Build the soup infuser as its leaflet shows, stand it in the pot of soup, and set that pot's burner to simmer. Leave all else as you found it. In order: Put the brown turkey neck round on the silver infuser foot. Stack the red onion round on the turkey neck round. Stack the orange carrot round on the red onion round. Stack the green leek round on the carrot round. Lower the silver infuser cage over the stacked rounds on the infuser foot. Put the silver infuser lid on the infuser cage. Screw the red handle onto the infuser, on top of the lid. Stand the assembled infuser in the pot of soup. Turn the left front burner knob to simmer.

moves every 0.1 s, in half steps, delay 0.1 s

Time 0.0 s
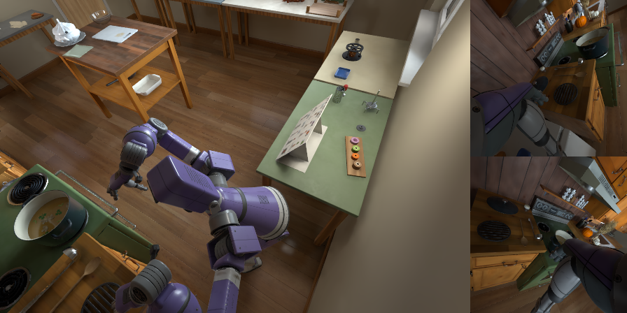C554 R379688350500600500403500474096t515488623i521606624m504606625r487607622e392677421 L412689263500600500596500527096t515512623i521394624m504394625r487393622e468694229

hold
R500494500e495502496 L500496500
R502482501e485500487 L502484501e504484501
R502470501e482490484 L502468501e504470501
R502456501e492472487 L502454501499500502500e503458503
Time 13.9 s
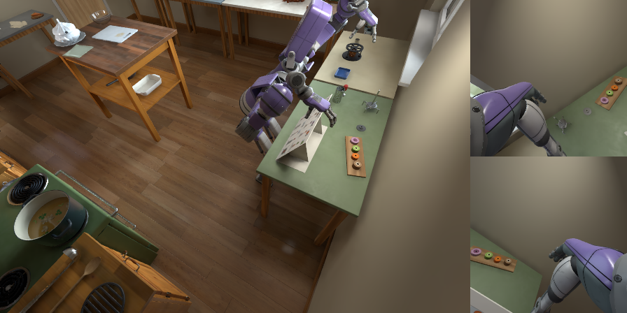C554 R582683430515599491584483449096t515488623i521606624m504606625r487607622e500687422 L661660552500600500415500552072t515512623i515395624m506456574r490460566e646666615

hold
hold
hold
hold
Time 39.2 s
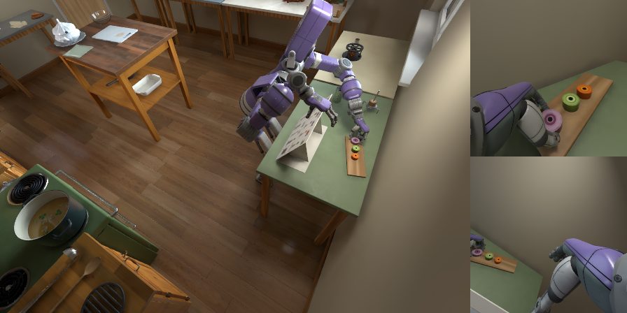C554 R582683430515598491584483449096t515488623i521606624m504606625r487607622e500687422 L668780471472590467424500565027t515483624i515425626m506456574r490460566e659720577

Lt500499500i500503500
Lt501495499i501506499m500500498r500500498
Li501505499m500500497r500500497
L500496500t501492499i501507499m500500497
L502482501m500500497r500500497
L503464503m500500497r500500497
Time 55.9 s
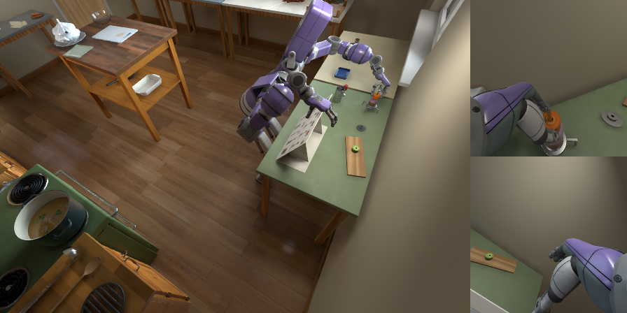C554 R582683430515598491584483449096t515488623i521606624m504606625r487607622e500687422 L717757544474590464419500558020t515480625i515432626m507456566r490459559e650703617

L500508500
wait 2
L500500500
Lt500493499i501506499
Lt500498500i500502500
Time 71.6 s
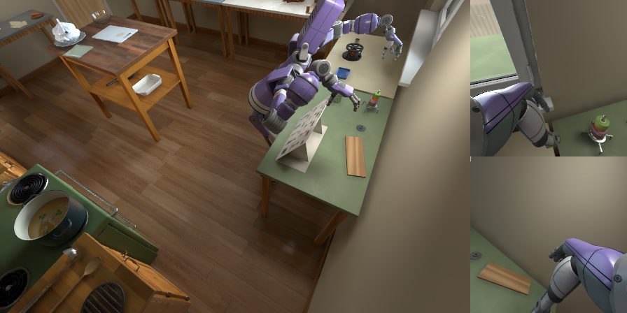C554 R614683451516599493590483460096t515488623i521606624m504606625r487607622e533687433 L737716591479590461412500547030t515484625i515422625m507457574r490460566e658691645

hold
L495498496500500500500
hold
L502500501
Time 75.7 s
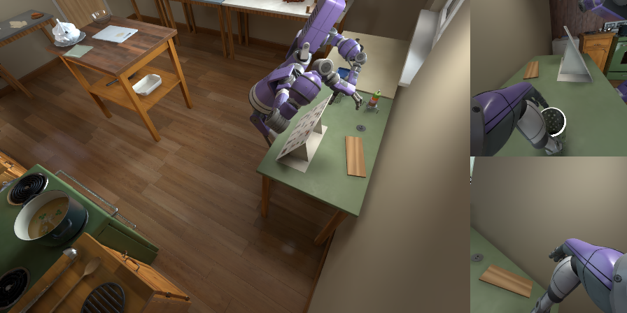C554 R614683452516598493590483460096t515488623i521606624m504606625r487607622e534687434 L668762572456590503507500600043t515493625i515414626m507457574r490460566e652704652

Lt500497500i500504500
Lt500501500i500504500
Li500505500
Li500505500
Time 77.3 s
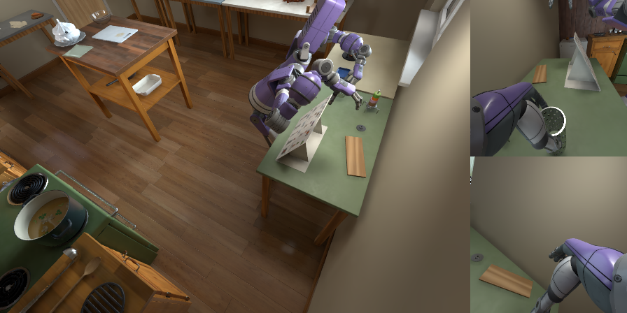C554 R614683452516598493590483460096t515488623i521606624m504606625r487607622e534687434 L676745570456590497494500600036t515492624i515425626m507456567r490460559e652699652

L569454480500462500500e512488489
L570456479500462500500e515490486
L569456480500464500500m500499498r500499499e516490484
L569456480498464499500e516490482
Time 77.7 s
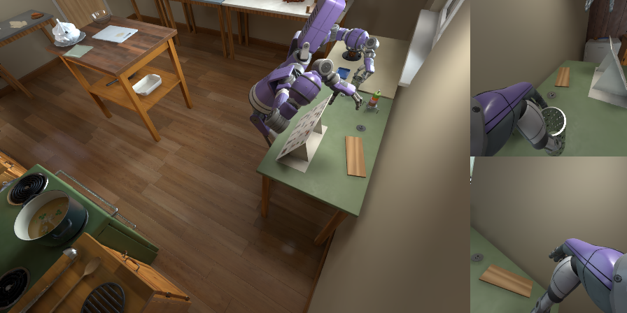C554 R614683452516598493590483460096t515488623i521606624m504606625r487607622e534687434 L691736565458590486467500594036t515492624i515425626m507456565r490459557e656697648

L570458479501464498500e519486479
L568458480501464498500t502481498m500499499r499499499
L568456480500464500500
L568456480500464500500
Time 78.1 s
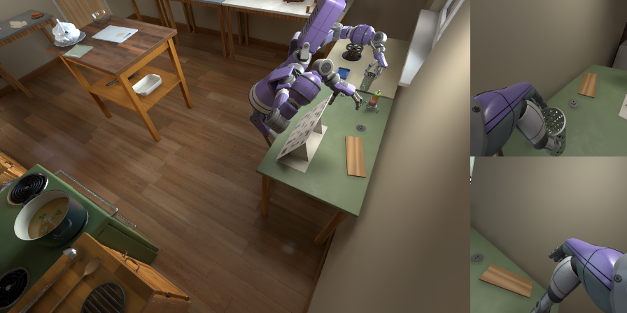C554 R614683452516598493590483460096t515488623i521606624m504606625r487607622e534687434 L706726560464590475443500582037t515492624i515425626m507455563r490457556e660694643

L568456480501464498500
L563460481501466498500
L558464483501468498500
L542474486501476498500
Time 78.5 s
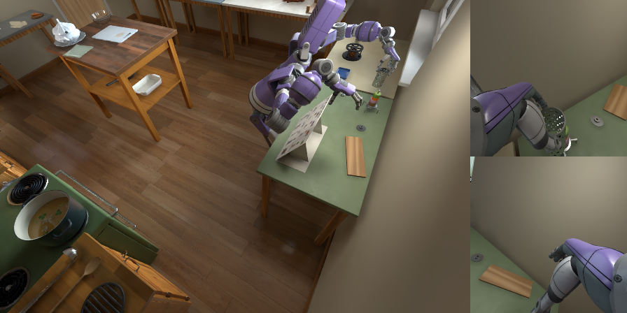C554 R614683452516598493590483460096t515488623i521606624m504606625r487607622e534687434 L721717555471590467423499564037t515492624i515425626m507455562r489457556e665691637

L528482490500484500500
L514490496
hold
L500498500499500497500
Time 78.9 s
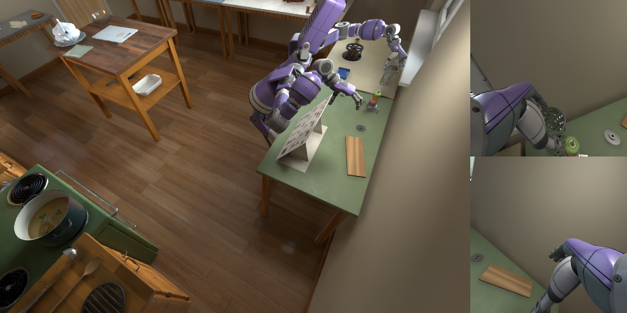C554 R614683452516598493590483460096t515488623i521606624m504606625r487607622e534687434 L727714553475590464417499556037t515492624i515425626m507455562r489457556e666690634

hold
hold
L487502487e497492503
L474504475502500501500
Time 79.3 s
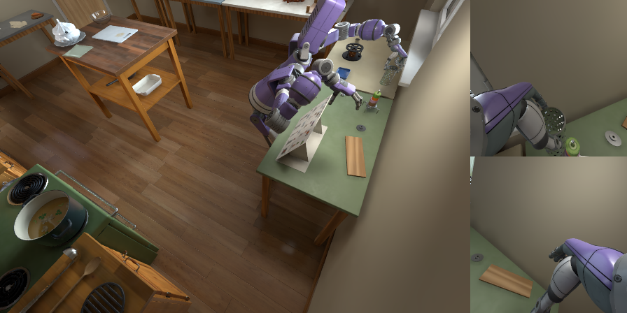C554 R614683452516598493590483460096t515488623i521606624m504606625r487607622e534687434 L726714553476590463417500556037t515492624i515425626m507455562r489457556e666689635

L467504464
L465506459503500499500
L471506467
L481510479
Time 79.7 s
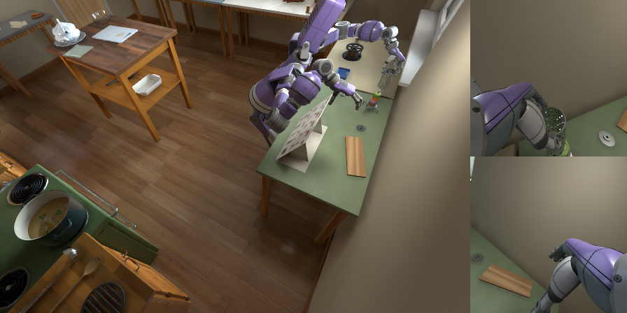C554 R614683452516599493590483460096t515488623i521606624m504606625r487607622e534687434 L719716545476591465417500556037t515492624i515425626m507455562r489457556e666689634

L490514491
L497514497
L499514502
L499518502
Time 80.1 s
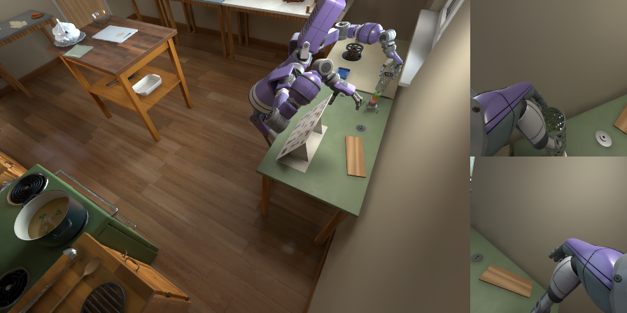C554 R614683452516598493590483460096t515488623i521606624m504606625r487607622e534687434 L717719544476591465417500556037t515492624i515425626m507455562r489457556e666690634

L500530500
L500542500
L502552501
L502554501
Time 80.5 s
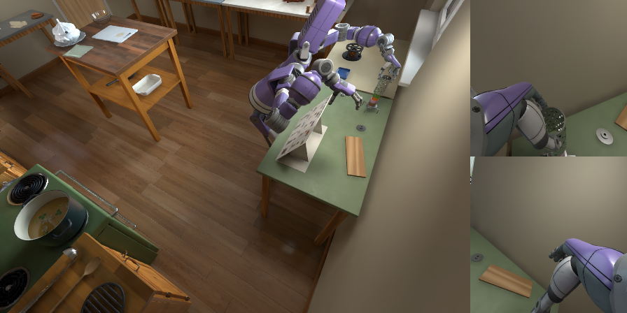C554 R614683452516598493590483460096t515488623i521606624m504606625r487607622e534687434 L718726544476591465417500556037t515492624i515425626m507455562r489457556e666693635

L500558500e499514502
L500558500e499514502
L500556500e500516500
L499556502
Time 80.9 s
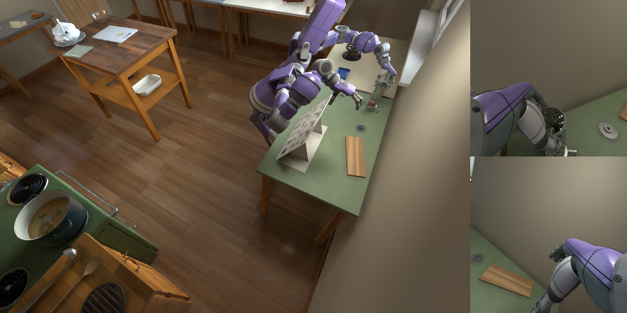C554 R614683452516598493590483460096t515488623i521606624m504606625r487607622e534687434 L718739544476591465417500556037t515492624i515425626m507455562r489457556e665697635

L499546502
L498538499
L500528500
L500518500
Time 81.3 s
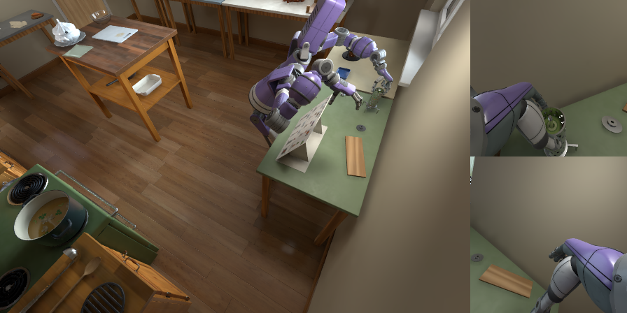C554 R614683452516598493590483460096t515488623i521606624m504606625r487607622e534687434 L717749544476590465417500556037t515492624i515425626m507455562r489457556e665700635

L500508500
hold
hold
hold
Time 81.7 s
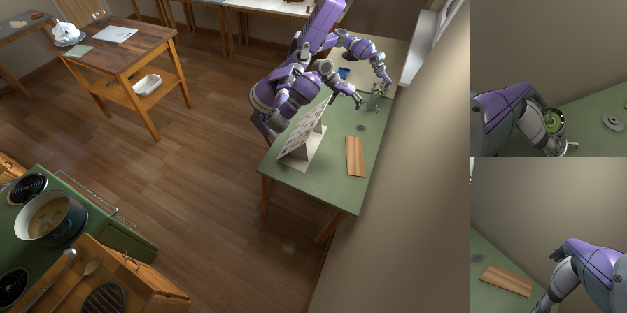C554 R614683452516598493590483460096t515488623i521606624m504606625r487607622e534687434 L718751544476590465417500556037t515492624i515425626m507455562r489457556e665701635

Lt501482499i502516497
Lt500490501i500504501m500501502
Lt500501502i499489502m500501505r501501503
L500500500t500515500i500475499m500502508r501501505
Lt500520498i500473497m500500506r501503507
Lt500518497m500500506r500502507
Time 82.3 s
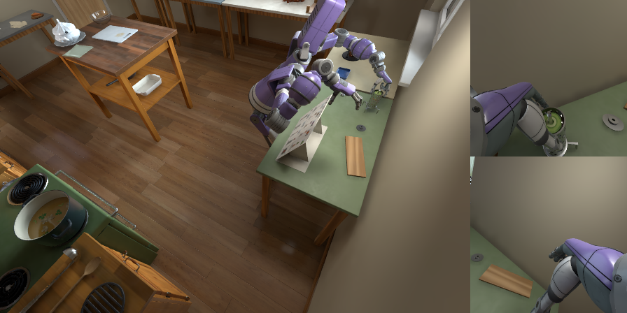C554 R614683452516598493590483460096t515488623i521606624m504606625r487607622e534687434 L718751544476590465417500556059t515503625i515402626m507457570r490459561e665701635

Lm500500505r500501505
hold
hold
Lr500500501
hold
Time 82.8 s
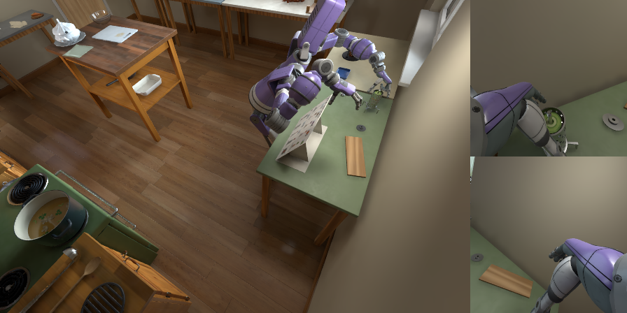C554 R614683452516598493590483460096t515488623i521606624m504606625r487607622e534687434 L718751544476590465417500556072t515513623i515395624m507457575r490460566e665701635

hold
L500480500t500496501i500509502
L497460497t500491502i500515502
L487450481503498497500t500488501i500516497
L473454460508498494500t500488500i500512493
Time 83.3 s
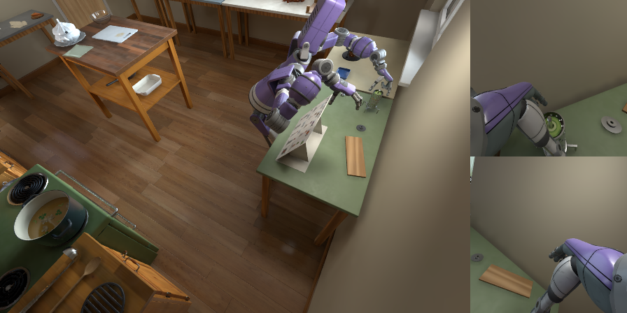C554 R614683452516598493590483460096t515488623i521606624m504606625r487607622e534687434 L716744542477591465417500556056t515504625i515409625m507457575r490460566e666698635

L456484433515496492500t500489495i500510485e520476464
L444516414518494489500t500490490i501511486e529482444
L440536411521494488500t501488483i502510490
L441548416521494488500t501490486i501503496
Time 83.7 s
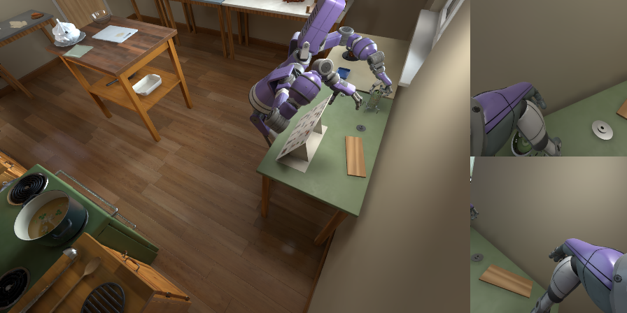C554 R614684452516599493590483460096t515488623i521606624m504606625r487607622e534687434 L706746526485596477415500553034t516489615i516424609m507457575r490460566e671695623

L442558418521494488500t500492492i500502499
L449564425518492489500t500497497i500501500
L451570425518492489500t500497499i500501500e515522396
L453576430520494490500t500497499i500503499m500500499r500500499
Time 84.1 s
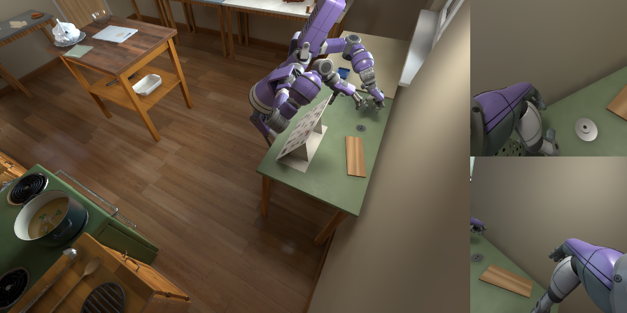C554 R614683452516598493590483460096t515488623i521606624m504606625r487607622e534687434 L694759510494599491412500548026t516482607i516426608m507457575r490460566e676700602

L463578444516496490500t500499500i500501500m499500500r499500500
L474578462511496493500t500498500i500503499m500500499r500500499
L485566481t501500500i500499500m499500500r500500501
L494546494503500499500m500500501e495520484
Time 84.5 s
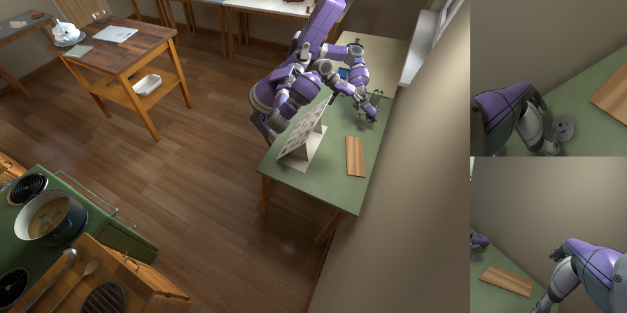C554 R614683452516598493590483460096t515488623i521606624m504606625r487607622e534687434 L688776501500600500411500546022t516480606i517428607m506456574r490460566e675708586

L498524499m500500501
hold
hold
Lt499500500r500500499
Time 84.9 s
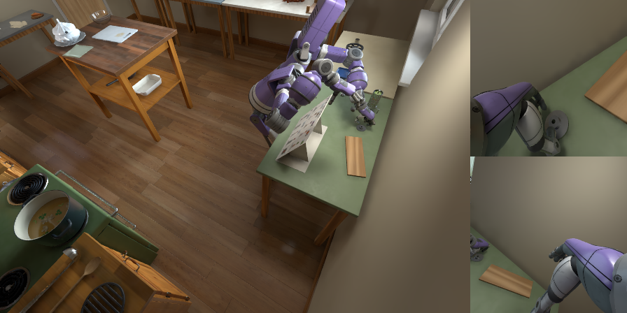C554 R614683452516598493590483460096t515488623i521606624m504606625r487607622e534687434 L688779501500600500411500546024t517480606i517426607m506457575r490460567e674709585

L502502501
L501516498
L501530496
L501532496
L501526498
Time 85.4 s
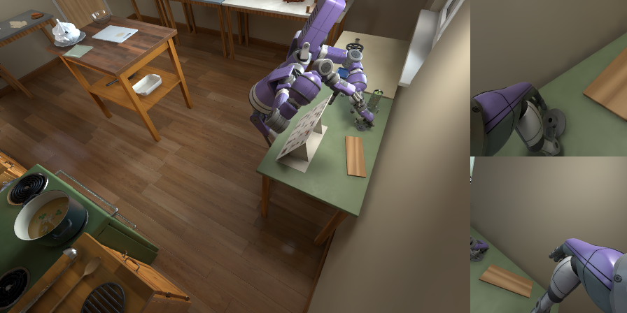C554 R614683452516598493590483460096t515488623i521606624m504606625r487607622e534687434 L689784501500600500411500546023t516480606i517426607m506457575r490460566e673712584

L498514499
L500504500
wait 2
Lt500497500i500502500
Lt501495500i501505500
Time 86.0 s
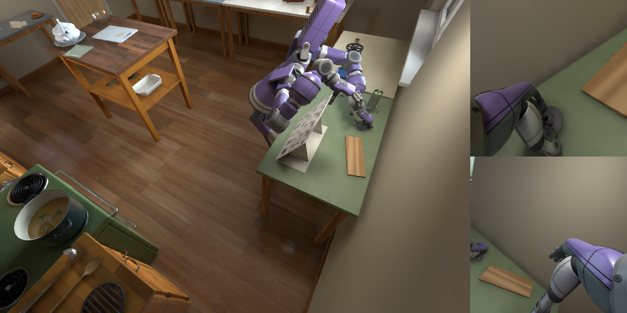C554 R614683452516598493590483460096t515488623i521606624m504606625r487607622e534687434 L688786501500600500411500546023t516479606i517427607m506457575r490460566e673714584

hold
Lt501497500i501504500
Lt500498500i500504500
Li500504501
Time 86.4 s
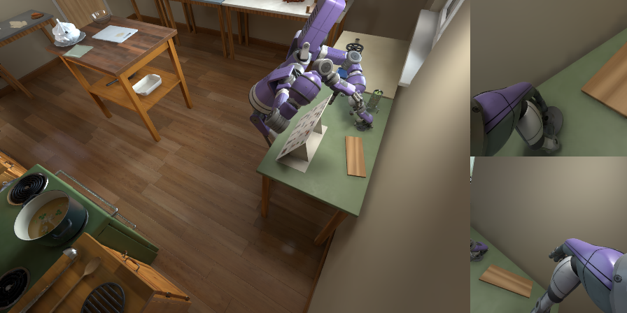C554 R614683452516598493590483460096t515488623i521606624m504606625r487607622e534687434 L688786501500600500411500546015t517475606i518432607m506457575r490460566e673714584

Lt500498500i500504501
Lt500497500i500505500
Lt500501500i500505500
Lt500500499i500501499m500500499
Lt501497498i501503498m500500497r500500498
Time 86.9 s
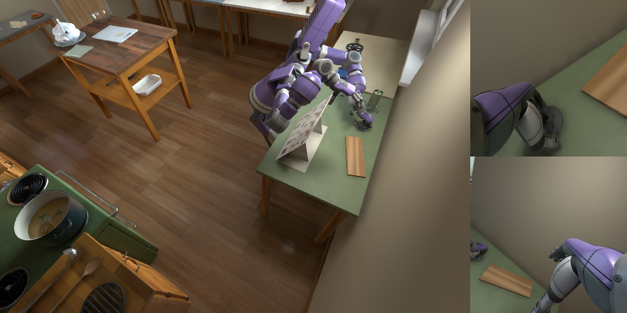C554 R614683452516598493590483460096t515488623i521606624m504606625r487607622e534687434 L688785501500600500411500546013t517474607i518437608m506457575r490460566e673714584

Lt501495498r500500497
Li500504499m500500497r500500497
Lt499497499m500500497r500500497
Li501505498m500500497r500500497
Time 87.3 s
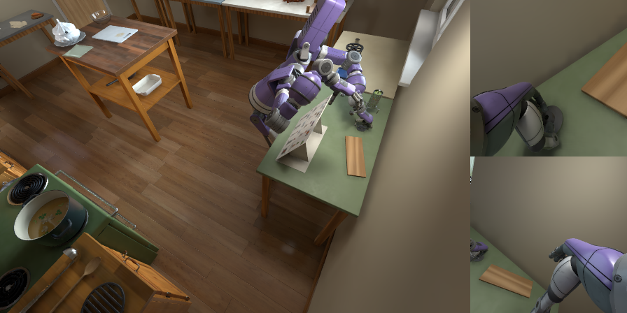C554 R614683452516598493590483460096t515488623i521606624m504606625r487607622e534687434 L688785501500600500411500546011t518472606i518436608m506456571r490460563e673714584

Lm500500497
Lm500500497r500499497
hold
Lm500500497r500499498
